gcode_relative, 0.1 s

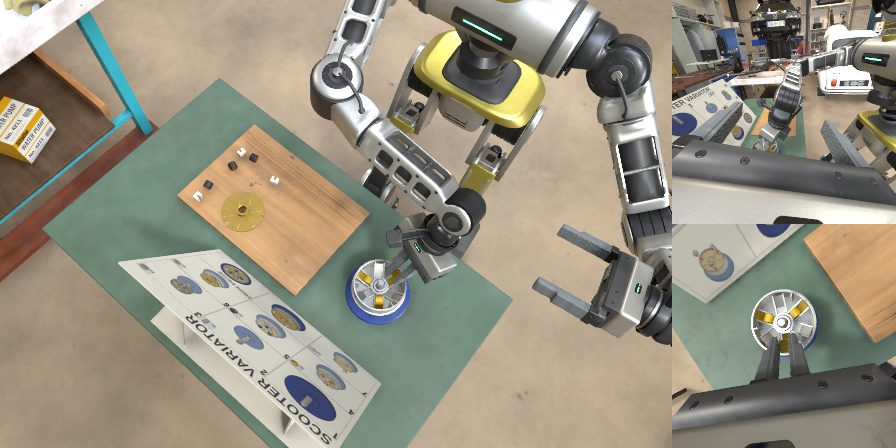R 473 95 81, 36 -19 -91, -47 -88 0, 14. L 402 283 307, 1 -100 -7, -96 1 -30, 110. Base. Camera 794 141 1002, -34 -20 -92, -56 83 3

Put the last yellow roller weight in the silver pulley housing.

T1 G91 G1 X0.0 Y0.0 Z-7.0 A0.0 B0.0 C0.0 S12.7
